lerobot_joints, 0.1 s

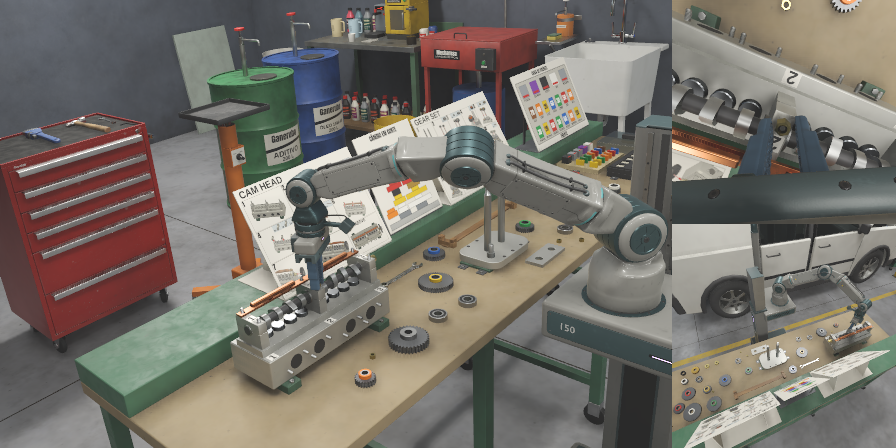R joints 37 56 -37 62 31 71 -9, 441 -533 184, 0 0 -100, 89 46 0, 20. Torso joints 569. Base. Camera 1350 482 906, -64 -66 -40, -69 72 -9
{"j1.pos": 36.8, "j2.pos": 55.6, "j3.pos": -37.0, "j4.pos": 62.2, "j5.pos": 31.5, "j6.pos": 71.4, "j7.pos": -8.6, "grip.pos": 18, "t1.pos": 568.6, "forward.pos": 0.0, "left.pos": 0.0, "turn_left.pos": 0.0}

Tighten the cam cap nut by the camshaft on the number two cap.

{"j1.pos": 39.1, "j2.pos": 54.6, "j3.pos": -32.2, "j4.pos": 61.7, "j5.pos": 27.6, "j6.pos": 70.9, "j7.pos": -37.1, "grip.pos": 18, "t1.pos": 568.4, "forward.pos": 0.0, "left.pos": 0.0, "turn_left.pos": 0.0}
